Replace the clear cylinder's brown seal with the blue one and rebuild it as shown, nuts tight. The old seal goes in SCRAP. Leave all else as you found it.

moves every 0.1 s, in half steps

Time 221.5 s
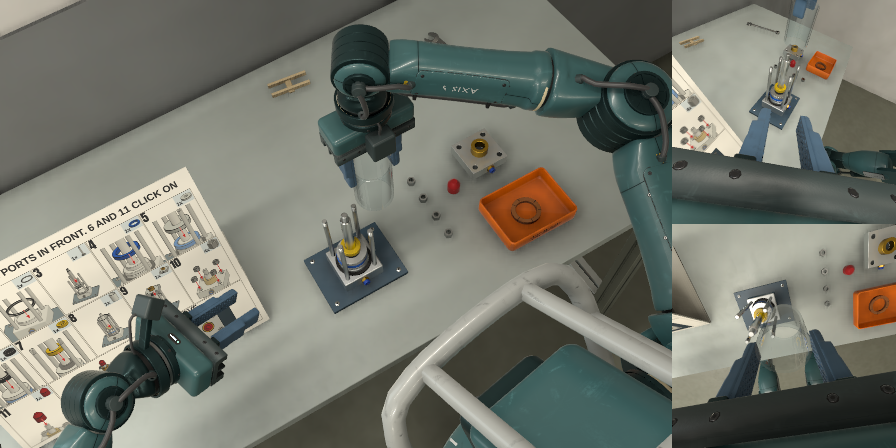C561 R491693373501600500588499547056e563656366 L450699330559547566575500433030e405682220

R435492454
R462534472
R486572490
R501588502
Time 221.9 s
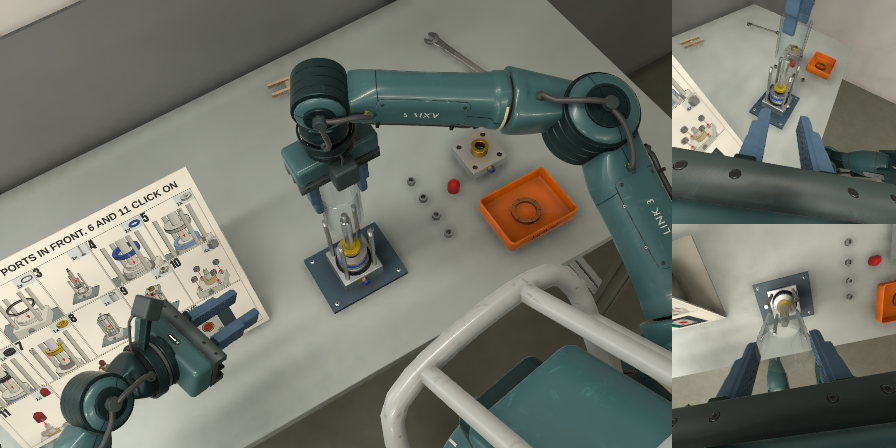C561 R482698366500600500588499547056e555658364 L450699330559547566575501433030e405682220

R501584502
R500576500
R500570500
R503558501
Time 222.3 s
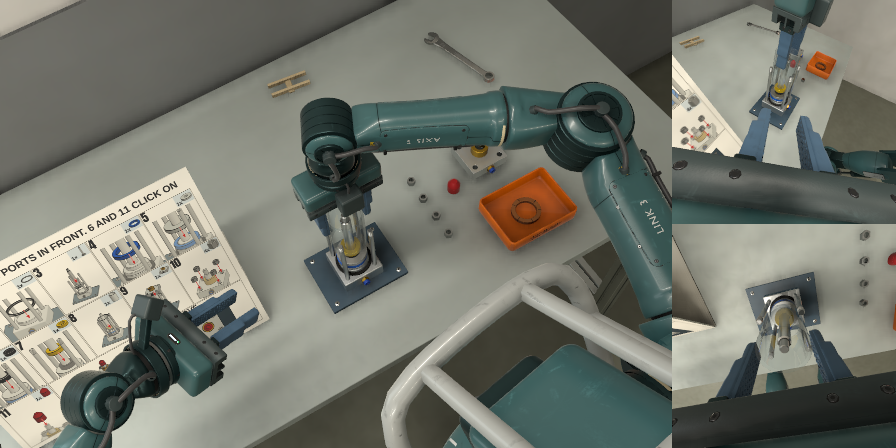C561 R482715367500600500588500547056e556666367 L450699330559547566575501433030e405682220

R500544500
R500522500
R500508500
hold
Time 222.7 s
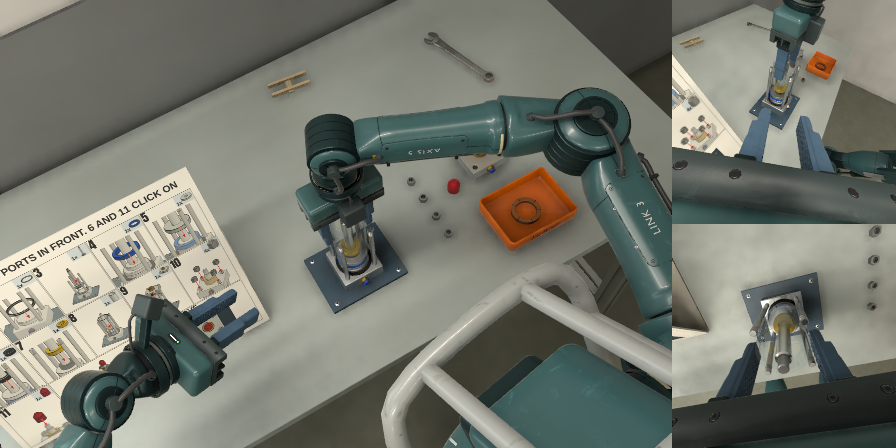C561 R482721367500600500588500547056e557669367 L450699330559547566575501433030e405682220

hold
R500500500
R500504500
R498508501
R498510501
R498510501
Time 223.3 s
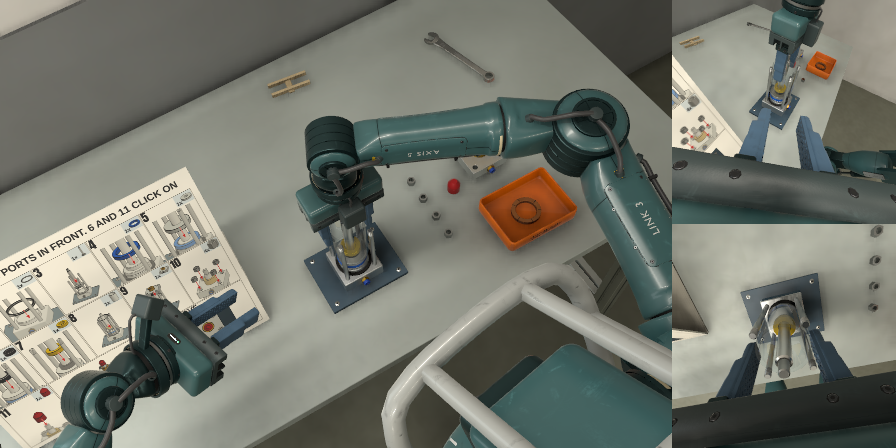C561 R482722367500600500588500547056e556669367 L450699330559547566575501433030e405682220

R501510502
R501512502
R498510501
R497506497
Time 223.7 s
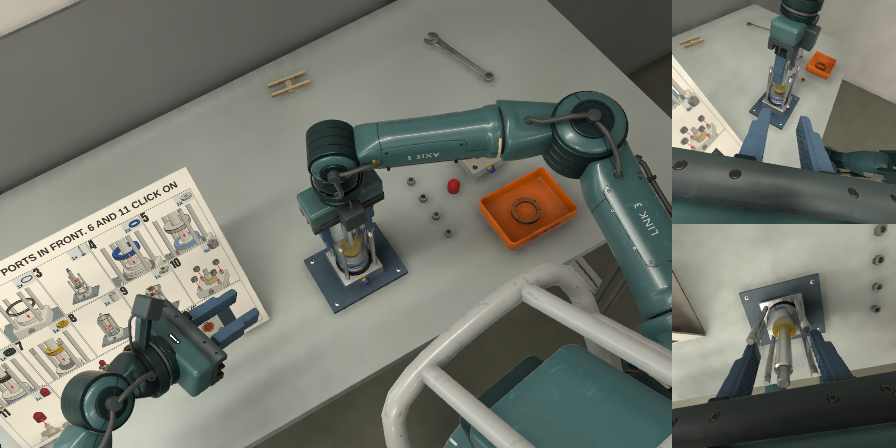C561 R482724367500600500588500547056e556670368 L450699330559547566575501433030e405682220

R501500496
R503500497
R504500501
R503502503
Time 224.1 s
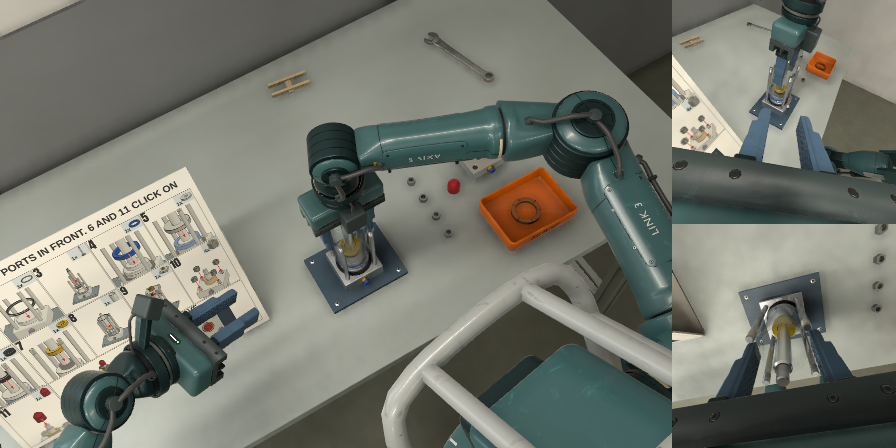C561 R482725367500600500588500547056e557670368 L450699330559547566575501433030e405682220

R499502504
R497502503
R498504501
R499508498
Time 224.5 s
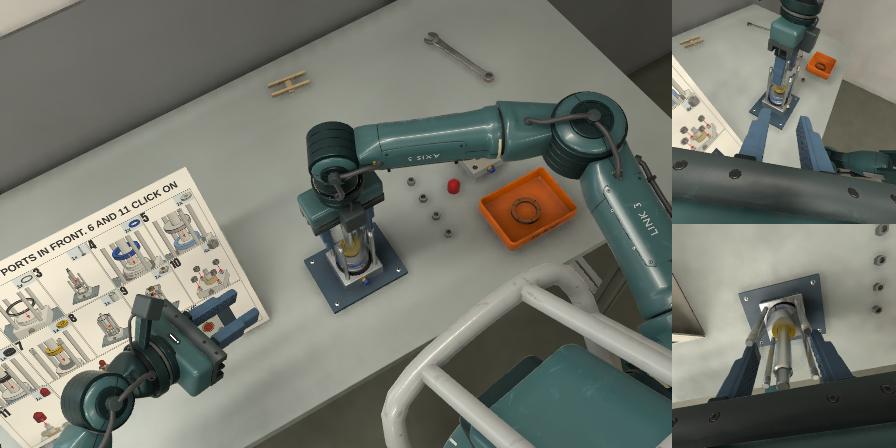C561 R482725367500600500588500547056e556671368 L450699330559547566575501433030e405682220

R501512497
R501516497
R500512500
R500512500
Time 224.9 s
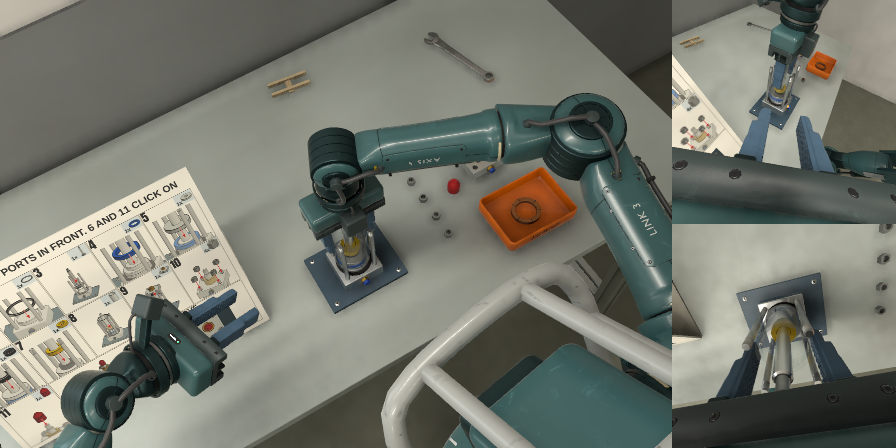C561 R482728367500600500588500547056e557672368 L450699330559547566575501433030e405682220

R500512500
R500512500
hold
hold
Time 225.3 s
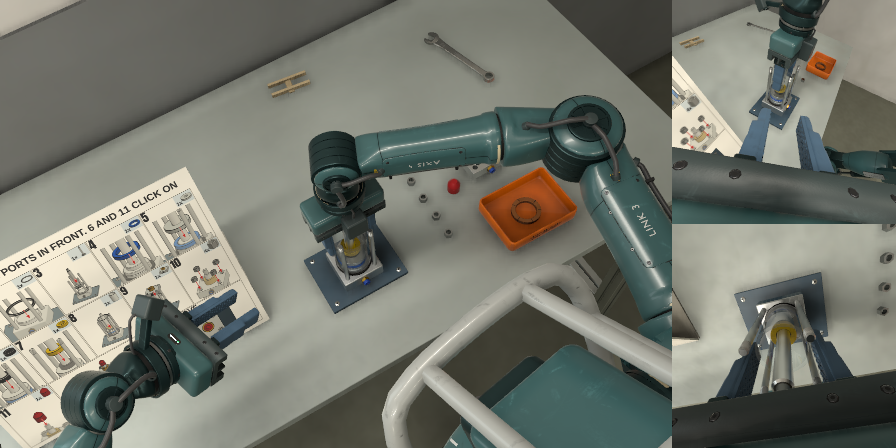C561 R482730367500600500588500547056e556673368 L450699330559547566575501433030e405682220

hold
R500502500501500502514
R500502500500500500508
R498502501500500500500
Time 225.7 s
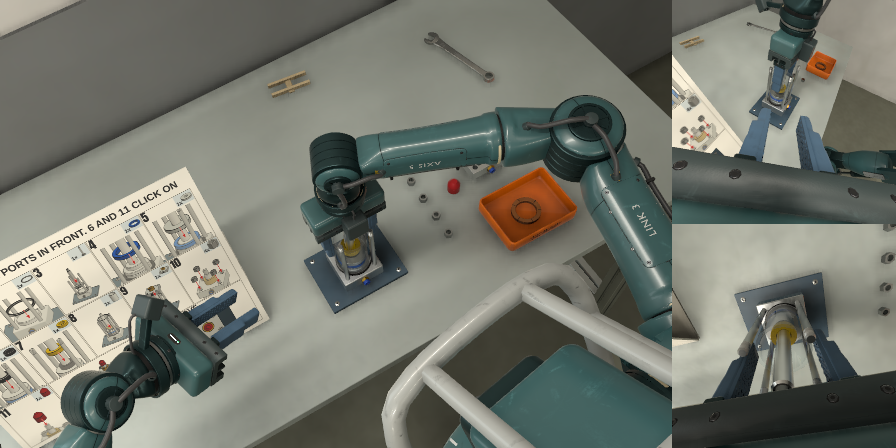C561 R482730367500600500588500547064e557673368 L450699330559547566575501433030e405682220

R500500500
hold
hold
hold
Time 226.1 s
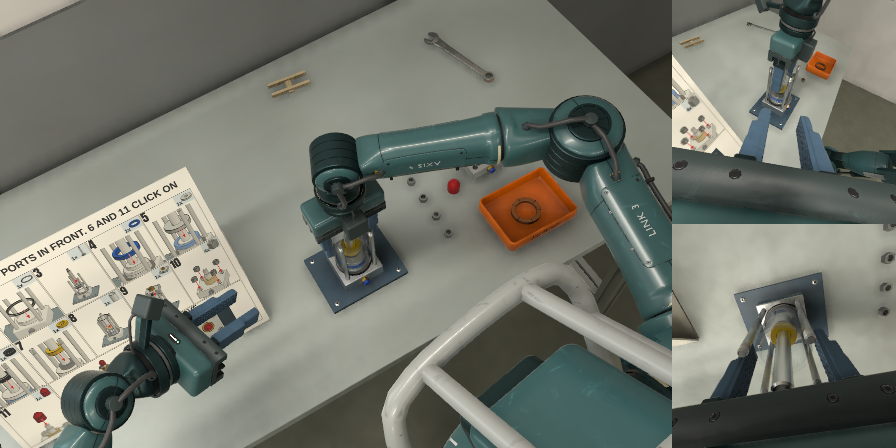C561 R482730367500600500588500547064e557673368 L450699330559547566575501433030e405682220

R500480500500500500522
R501456502
R506426506
R515408514
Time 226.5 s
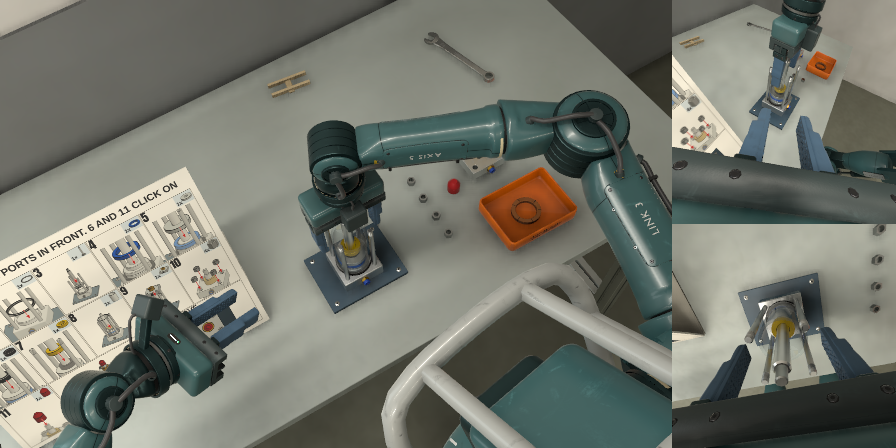C561 R482722367500600500588500547084e557669368 L450699330559547566575501433030e405682220

R539410536
R564432557
R582474573
R588508579
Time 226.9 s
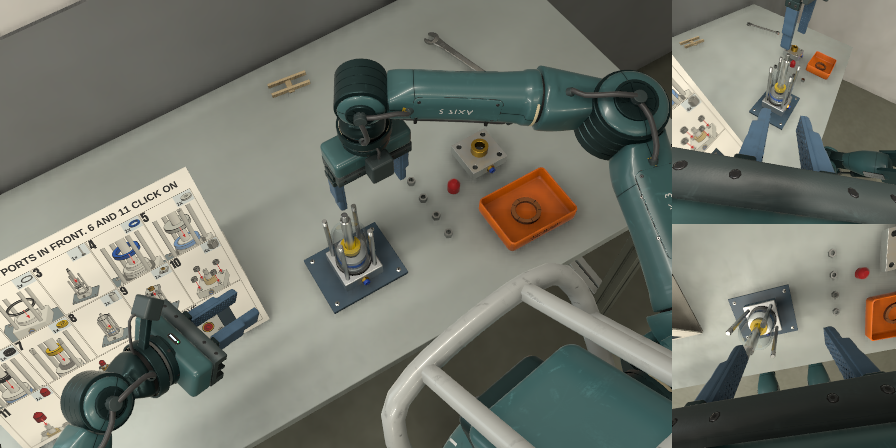C561 R492708376500600500588500547086e568664369 L450699330559547566575501433030e405682220

R588538577
R586550578
R582560574e567528506
R580564573e561524501
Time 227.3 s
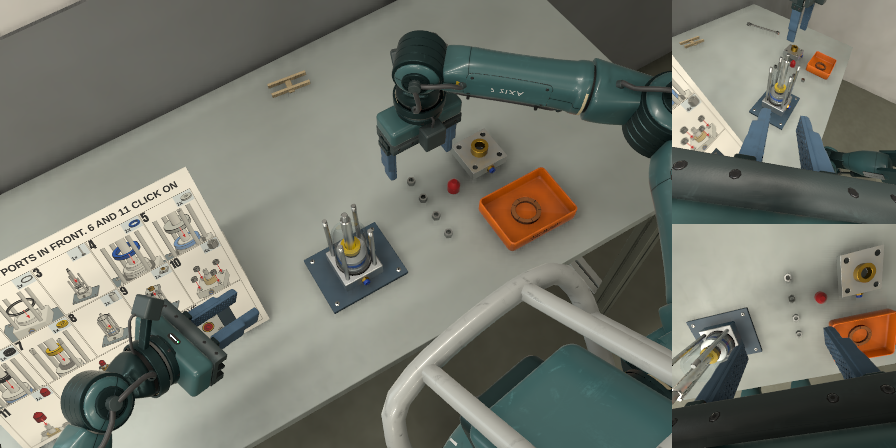C561 R510716392500600500588500547086e583669372 L450699330559547566575501433030e405682220

R577568570e556528499
R577572570e548536499
R574572569
R573574565
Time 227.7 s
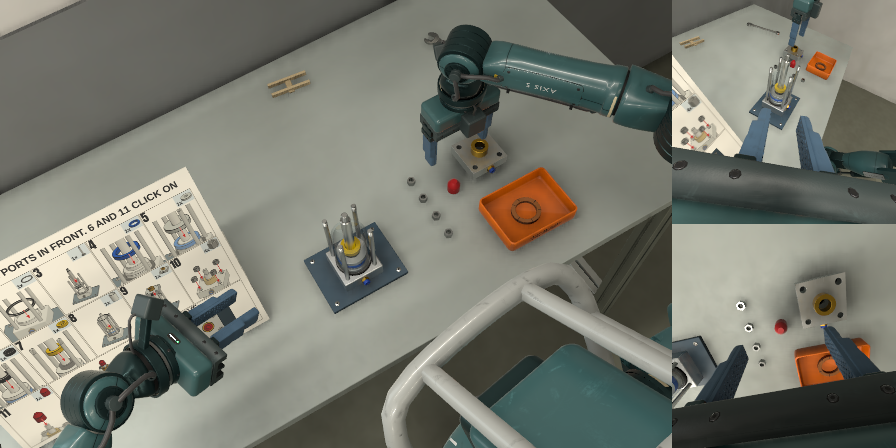C561 R526730406500600500588500547086e593676371 L450699330559547566575501433030e405682220

R561564552
R546550540
R524526522
R507508508
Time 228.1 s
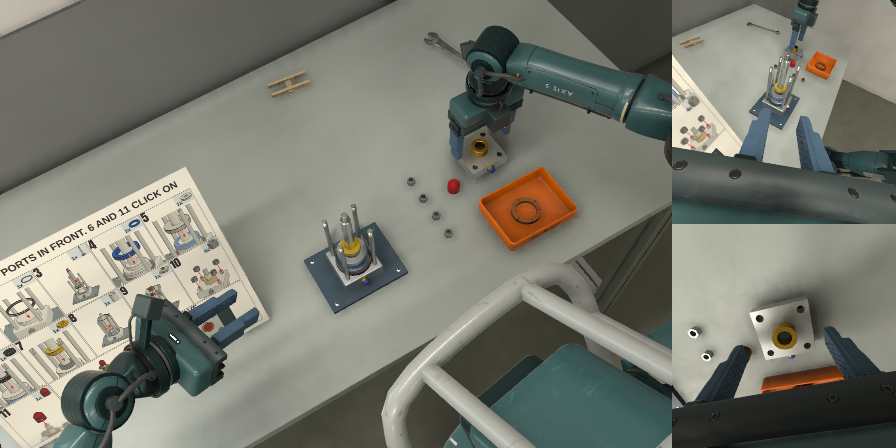C561 R538742416500600499588500547086e597681371 L450699330559547566575501433030e405682220

hold
hold
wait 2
R497518499
R497538499
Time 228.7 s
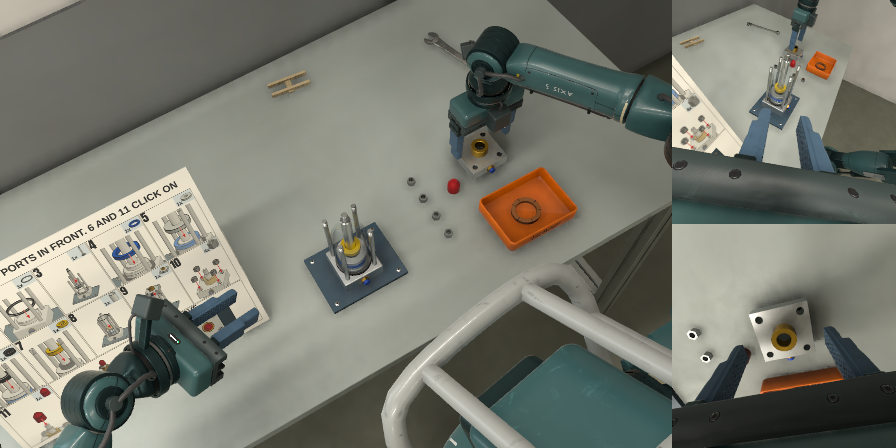C561 R538742417500600500588500547086e596681371 L450699330559547566575501433030e405682220

R500556500
R500556500
R500536500
R500514500
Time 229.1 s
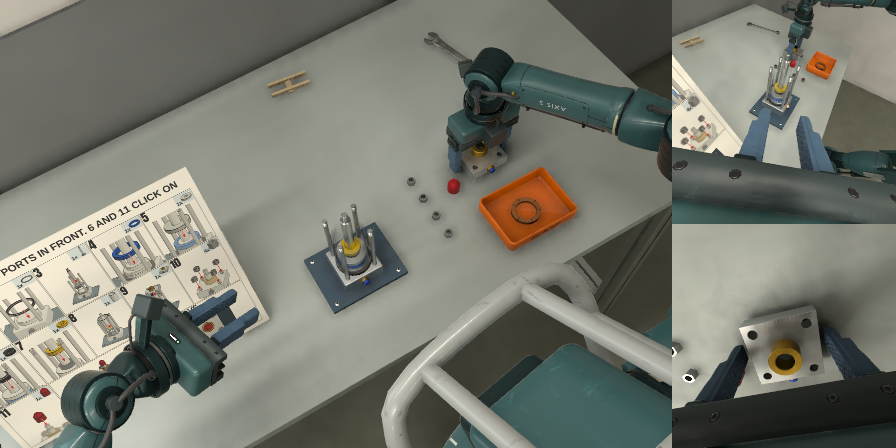C561 R537754416500600500588500547086e595686371 L450699330559547566575501433030e405682220

hold
hold
R502500499500500500460
R502500499500500500460
R500500500500500500460
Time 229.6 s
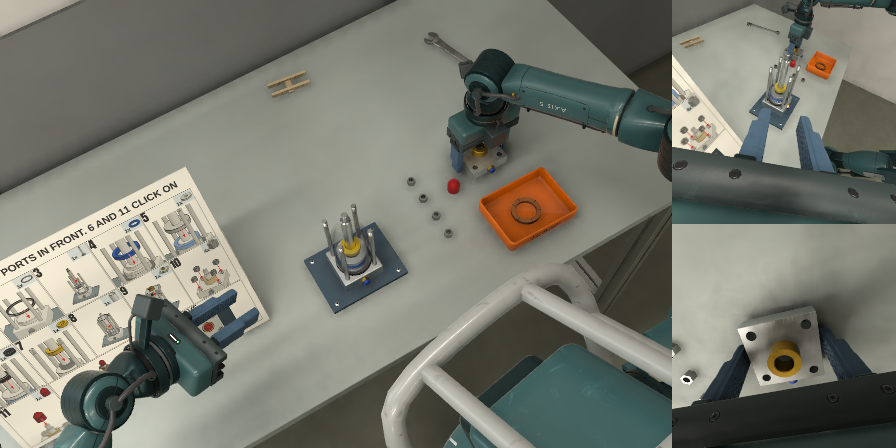C561 R538754416500600500588500547073e596686371 L450699330559547566575501433030e405682220

R500500500500500500460
R500500500500500500490
R500500500500500500490
R500500500500500500490
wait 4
R500480500
R495458497
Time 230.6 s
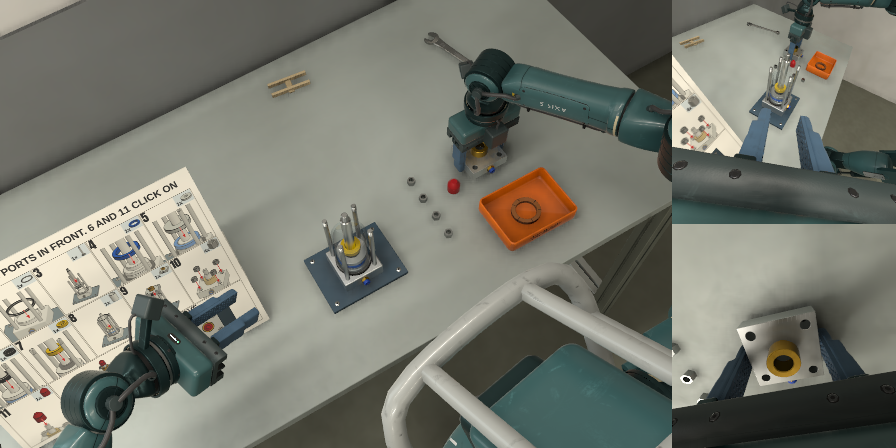C561 R538753416500600500588500547070e596686371 L450699330559547566575500433030e405682220

R474434479
R450420455
R432414438
R424418432
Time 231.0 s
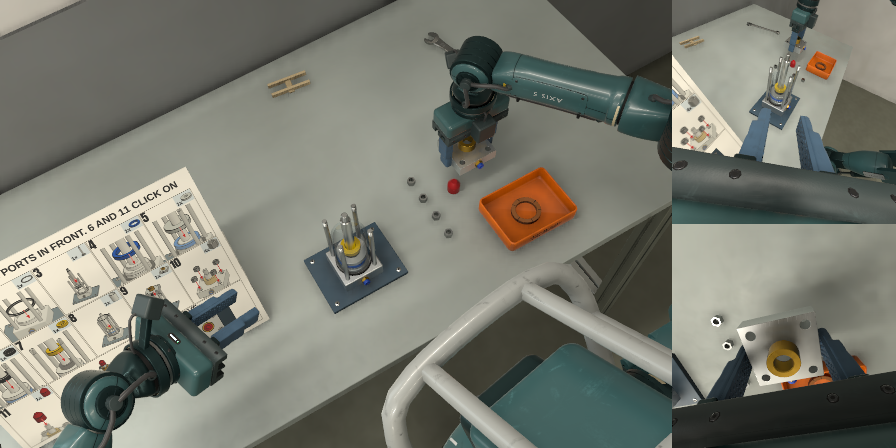C561 R529738409500600500588500547070e594679371 L450699330559547566575501433030e405682220

R421424429e457462503
R418426427e452460501
R418426426e445460499
R418428426e436460495
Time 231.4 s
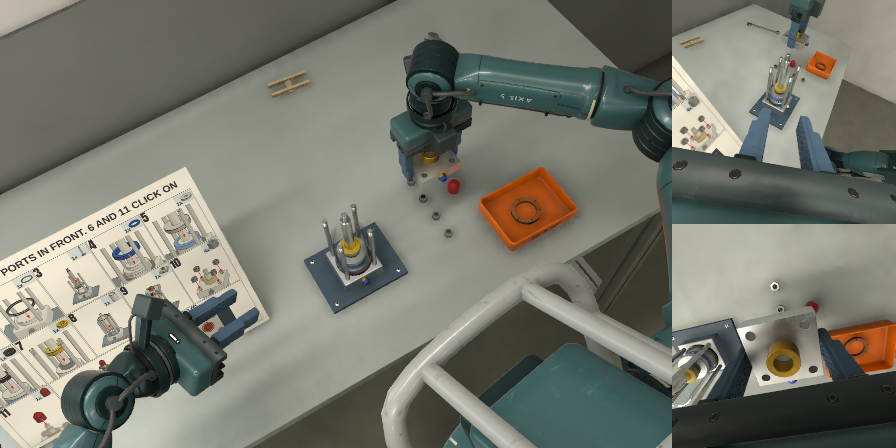C561 R512723394500600500588500547070e584671372 L450699330559547566575501433030e405681220

R418430426
R418436426
R412438423
R414446422
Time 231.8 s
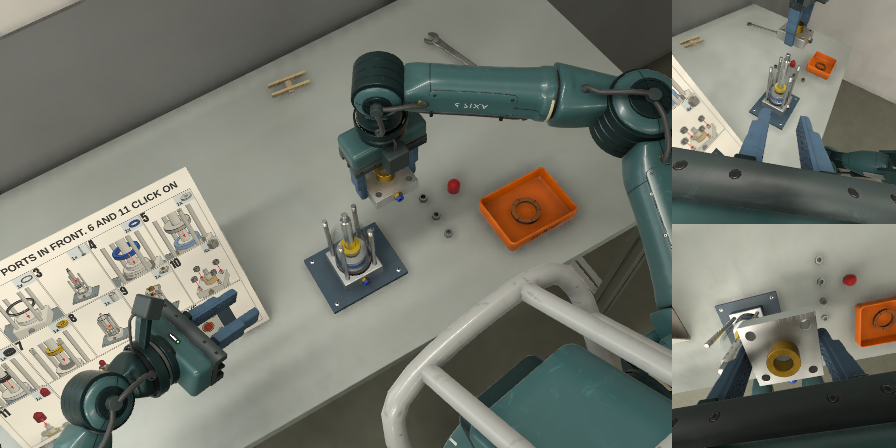C561 R495709378500600500588499547070e568664369 L450699330559547566575500433030e405682220

R423464430
R440492444
R464520467
R486538490
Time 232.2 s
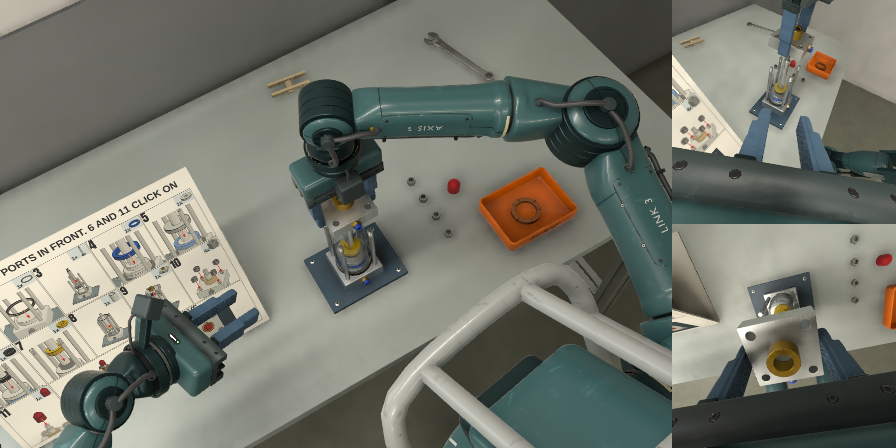C561 R482706367501600500588499547070e556662365 L450699330559547566575501433030e405682220

R501530502
hold
hold
hold
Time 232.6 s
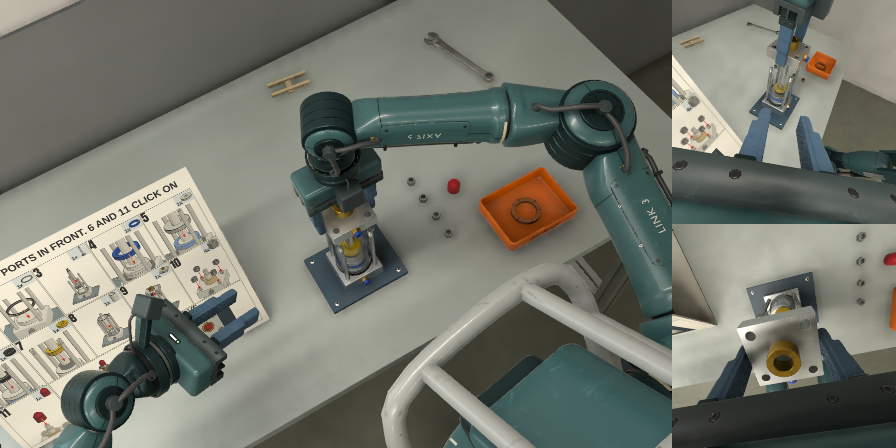C561 R482710367500600500588500547070e556664366 L450699330559547566575501433030e405682220

R500500500
R499502498
R499504498
R499508498
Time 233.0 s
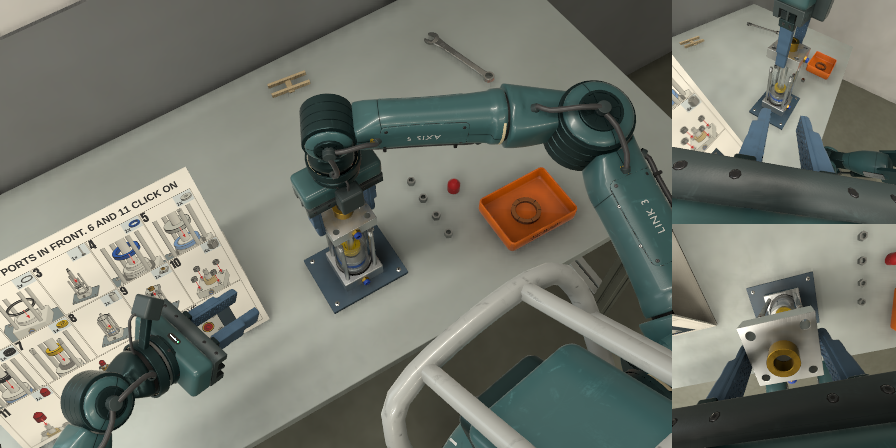C561 R482711367500600500588500547070e556664366 L450699330559547566575501433030e405682220

R500510500
R500510500
R500510500
R500512500
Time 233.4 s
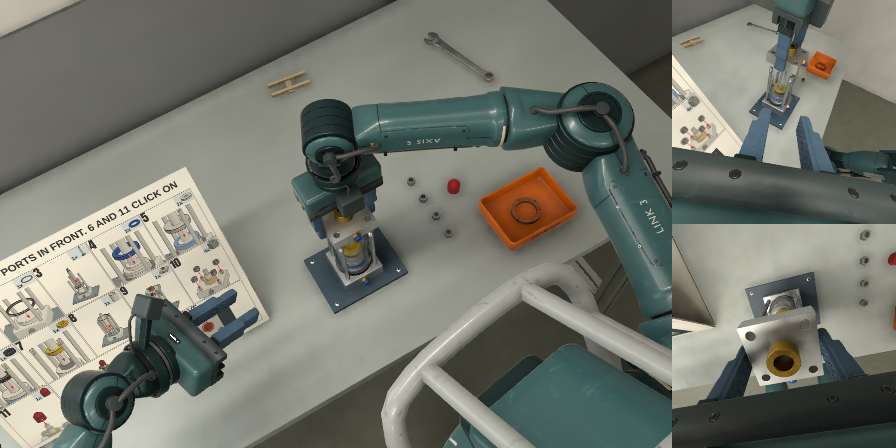C561 R482714367500600500588500547070e556665366 L450699330559547566575500433030e405682220

R500510500
R500510500
R500510500
R500510500
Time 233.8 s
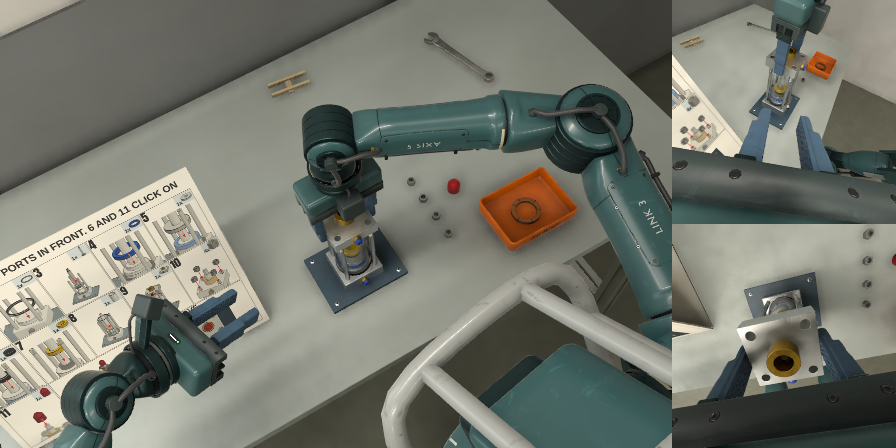C561 R482716367500600500588500547070e556666367 L450699330559547566575501433030e405682220

R500510500
R499510498
R499510498
R500510500
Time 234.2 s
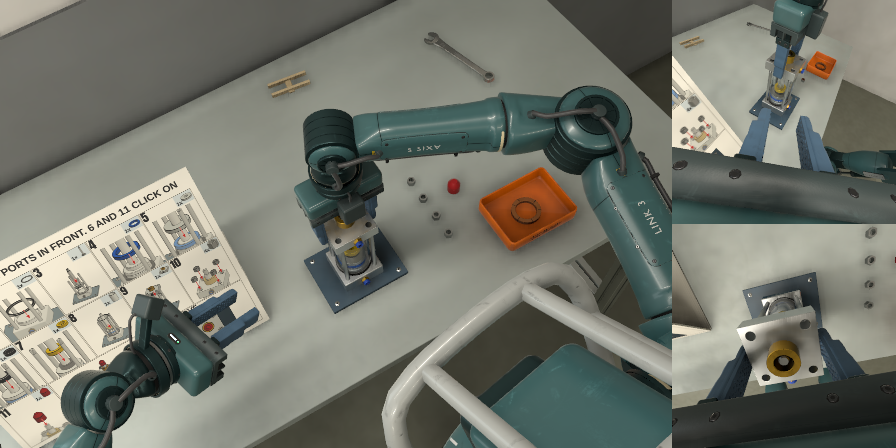C561 R482718367500600500588500547070e556667367 L450699330559547566575501433030e405682220

R500514500
R500510500
R499510498
R500510500
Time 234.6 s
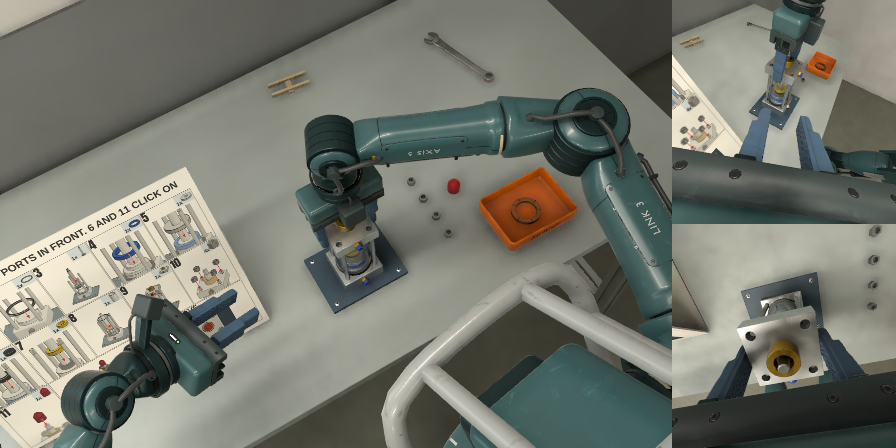C561 R482721367500600500588500547070e556669367 L450699330559547566575501433030e405682220

R500510500
R500510500
R499510498
R499510498
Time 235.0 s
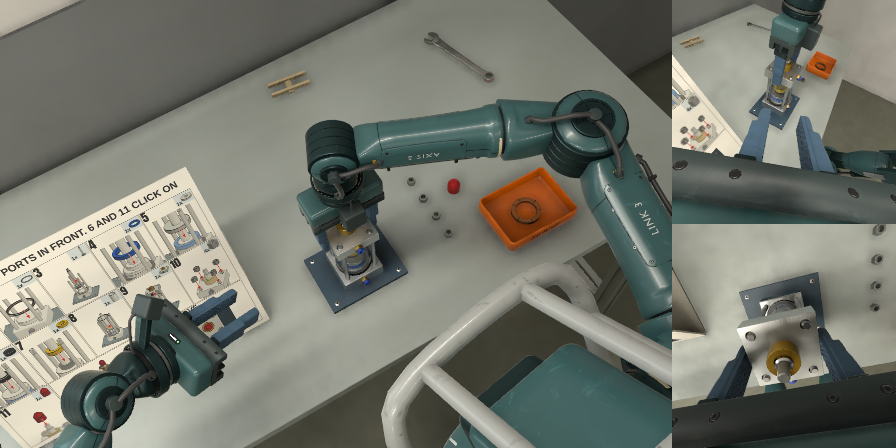C561 R482724367500600500588500547070e556670368 L450699330559547566575501433030e405682220

R500510500
R500510500
R500510500
R500508500
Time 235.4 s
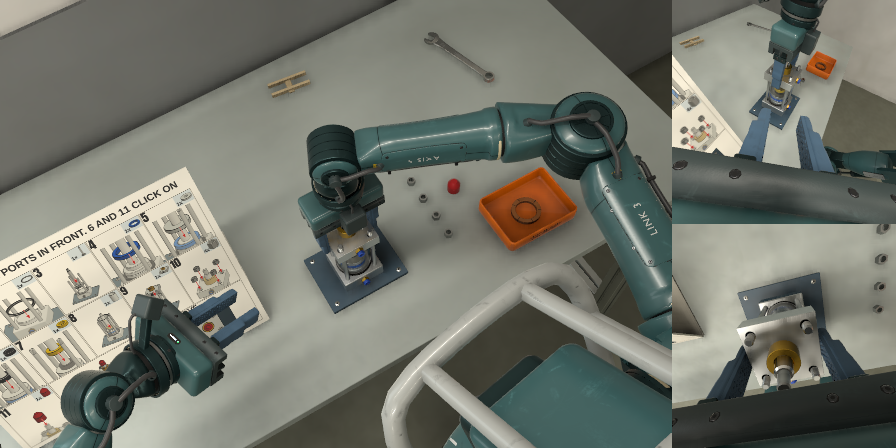C561 R482726367500600500588500547070e556671368 L450699330559547566575501433030e405682220

hold
hold
R500498500
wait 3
R500500500500500500514
R500500500500500500508
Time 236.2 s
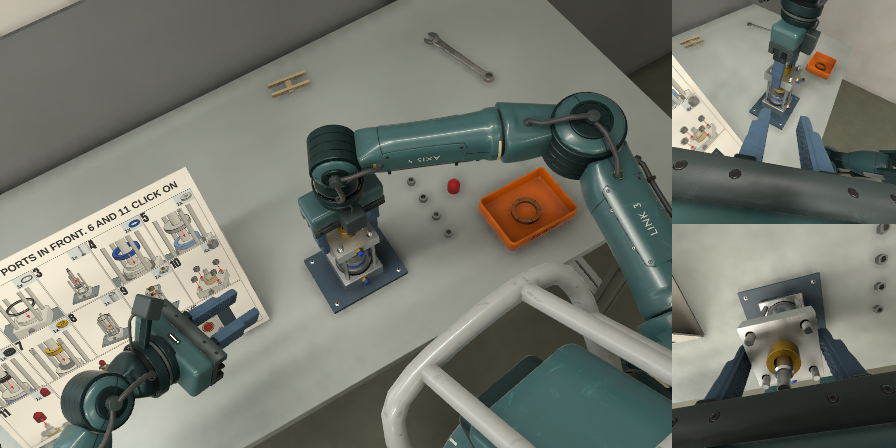C561 R482726367500600500588500547077e556671368 L450699330559547566575501433030e405682220

hold
hold
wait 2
R500480500
R504458501498492501500
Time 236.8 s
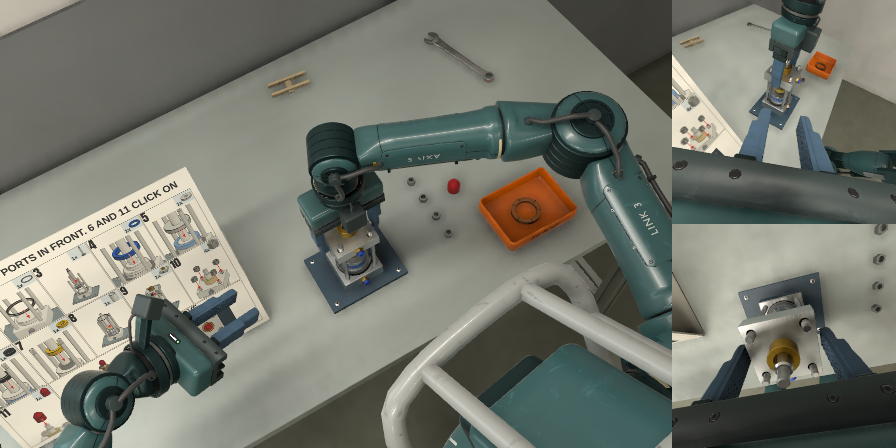C561 R482723367500600500588500548078e556671368 L450699330559547566575500433030e405682220

R518440505500460500500
R539444511500422500500
R561480520500398500500
R580528527500390500500
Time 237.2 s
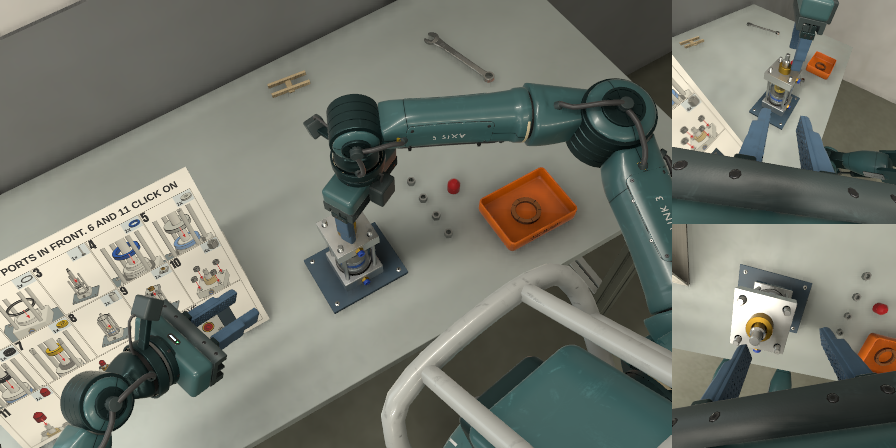C561 R489715369500600500557500582078e564667369 L450699330559547566575501433030e405682220

R582560528500390500500
R579570525500388500500
R572576523502388499500
R571580524502388499500
